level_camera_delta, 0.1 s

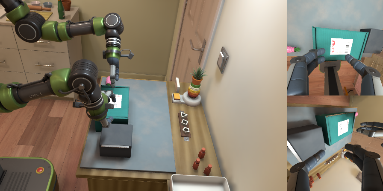R -71 575 613, 25 70 67, -6 -67 74, 50, tips 0 -34 145, 12 33 146, -12 33 146. L -79 597 819, 4 98 -18, 2 -18 -98, 50, tips 0 34 145, 12 -33 147, -12 -33 146. Base. Camera 1624, 5 63 77, 100 -8 0

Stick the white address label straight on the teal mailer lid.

R500500500500500500501t500500500i500500500m500500500 L498478546482501500501t500499500i500500500m500500500 B500500500
